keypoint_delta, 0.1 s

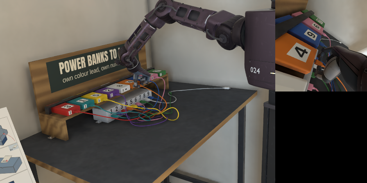R -16 390 1366, -7 100 4, 77 3 63, 2, tips 16 27 91, 22 45 90, 5 38 53, -9 36 47, -18 35 43. Base. Camera 1322, -2 29 96, 100 9 0

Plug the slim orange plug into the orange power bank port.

R498500502503499503496499498t503511494i495492495m500500500r500499500l500500500 B500500500
